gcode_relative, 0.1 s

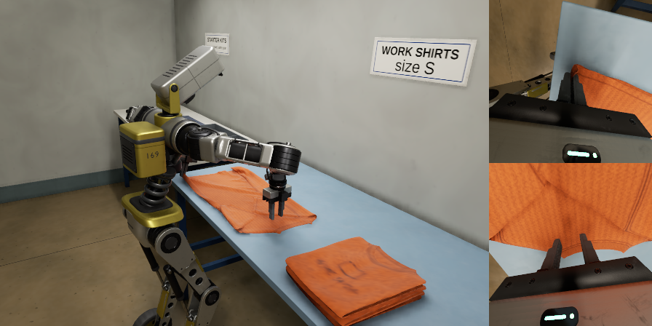R 345 -292 46, 2 0 -100, 100 -3 2, 35. L 261 328 36, -24 3 -97, 96 -12 -25, 3. Base. Camera -541 -1208 724, 58 74 -34, 79 -61 2

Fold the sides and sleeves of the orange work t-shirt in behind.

T1 G91 G1 X-3.6 Y17.7 Z3.1 A0.0 B-0.3 C2.2 S35.5
T2 G91 G1 X0.0 Y0.0 Z0.0 A0.0 B0.0 C0.0 S0.0
